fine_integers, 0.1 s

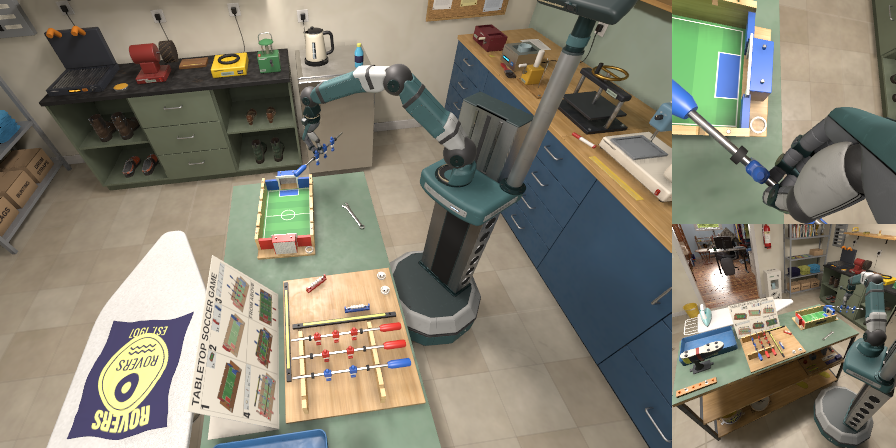R 379 -462 183, -21 56 -80, 28 -75 -60, 2, tips 15 39 124, 20 56 125, 4 56 126. Base. Camera 974 611 1053, -35 -58 -74, -83 56 -4
37860,-46187,18304,-24641,-4388,1466,242,1480,3869,12387,2035,5625,12487,386,5596,12556,0,0,0

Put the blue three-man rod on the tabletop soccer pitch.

38053,-46129,18288,-24655,-4280,1429,30,1566,5545,11712,1997,4574,12075,395,4948,12242,0,0,0
